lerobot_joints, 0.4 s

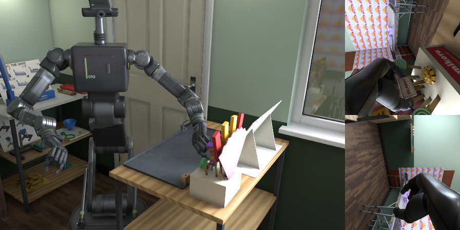R joints 38 31 -51 92 22 -36 -25, 602 -119 133, 72 -19 -67, 38 91 15, 22, tips 15 21 125, 15 73 126, 6 43 74, -10 40 66, -21 39 60. L joints 19 50 -8 88 34 -46 -43, 563 522 176, 43 63 -65, -82 58 1, 42, tips 15 -7 124, 15 -86 125, 6 -44 74, -10 -41 66, -22 -39 59. Torso joints 381. Base. Camera 1742 286 789, -94 6 -35, 6 100 2
{"right_j1.pos": 38.3, "right_j2.pos": 31.2, "right_j3.pos": -50.8, "right_j4.pos": 91.9, "right_j5.pos": 21.9, "right_j6.pos": -35.8, "right_j7.pos": -25.1, "right_grip.pos": 23, "right_thumb_x.pos": 15.2, "right_thumb_y.pos": 21.0, "right_thumb_z.pos": 124.5, "right_index_x.pos": 15.1, "right_index_y.pos": 72.6, "right_index_z.pos": 125.7, "right_middle_x.pos": 6.4, "right_middle_y.pos": 43.4, "right_middle_z.pos": 73.8, "right_ring_x.pos": -9.7, "right_ring_y.pos": 40.5, "right_ring_z.pos": 66.2, "right_little_x.pos": -21.1, "right_little_y.pos": 39.3, "right_little_z.pos": 59.8, "left_j1.pos": 19.2, "left_j2.pos": 50.0, "left_j3.pos": -8.2, "left_j4.pos": 88.3, "left_j5.pos": 34.0, "left_j6.pos": -45.6, "left_j7.pos": -43.4, "left_grip.pos": 44, "left_thumb_x.pos": 14.9, "left_thumb_y.pos": -7.3, "left_thumb_z.pos": 124.4, "left_index_x.pos": 14.8, "left_index_y.pos": -85.5, "left_index_z.pos": 125.2, "left_middle_x.pos": 6.2, "left_middle_y.pos": -43.7, "left_middle_z.pos": 74.1, "left_ring_x.pos": -9.9, "left_ring_y.pos": -40.5, "left_ring_z.pos": 66.3, "left_little_x.pos": -21.6, "left_little_y.pos": -38.8, "left_little_z.pos": 59.5, "t1.pos": 380.9, "forward.pos": 0.0, "left.pos": 0.0, "turn_left.pos": 0.0}

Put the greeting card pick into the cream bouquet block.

{"right_j1.pos": 38.3, "right_j2.pos": 31.2, "right_j3.pos": -50.8, "right_j4.pos": 91.9, "right_j5.pos": 21.9, "right_j6.pos": -35.8, "right_j7.pos": -25.1, "right_grip.pos": 22, "right_thumb_x.pos": 15.4, "right_thumb_y.pos": 20.4, "right_thumb_z.pos": 124.5, "right_index_x.pos": 15.0, "right_index_y.pos": 72.4, "right_index_z.pos": 125.7, "right_middle_x.pos": 6.3, "right_middle_y.pos": 43.6, "right_middle_z.pos": 74.0, "right_ring_x.pos": -9.8, "right_ring_y.pos": 40.5, "right_ring_z.pos": 66.2, "right_little_x.pos": -20.9, "right_little_y.pos": 39.3, "right_little_z.pos": 60.0, "left_j1.pos": 16.8, "left_j2.pos": 51.9, "left_j3.pos": -5.7, "left_j4.pos": 99.8, "left_j5.pos": 31.6, "left_j6.pos": -54.2, "left_j7.pos": -37.1, "left_grip.pos": 55, "left_thumb_x.pos": 14.9, "left_thumb_y.pos": 0.7, "left_thumb_z.pos": 124.4, "left_index_x.pos": 14.8, "left_index_y.pos": -94.5, "left_index_z.pos": 125.2, "left_middle_x.pos": 6.3, "left_middle_y.pos": -43.8, "left_middle_z.pos": 74.3, "left_ring_x.pos": -9.9, "left_ring_y.pos": -40.5, "left_ring_z.pos": 66.3, "left_little_x.pos": -21.0, "left_little_y.pos": -38.9, "left_little_z.pos": 58.9, "t1.pos": 380.9, "forward.pos": 0.0, "left.pos": 0.0, "turn_left.pos": 0.0}
